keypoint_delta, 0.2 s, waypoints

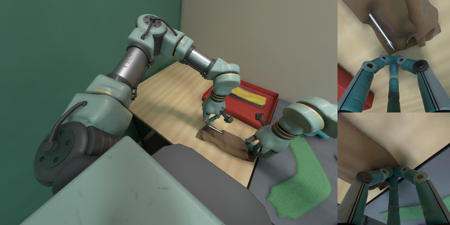R 359 467 182, 0 100 0, 91 0 -42, 0, tips 0 -9 146, 7 4 146, -6 3 146. L 189 452 326, 0 100 0, -64 0 -77, 0, tips 0 7 147, 5 -4 148, -8 -4 147. Base. Camera 482, 0 77 64, 100 0 0

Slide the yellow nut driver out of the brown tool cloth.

R500500500497501502505501498t500500500i499500500m500500500 L501500500t500495498i493505496m506503497 B500500500
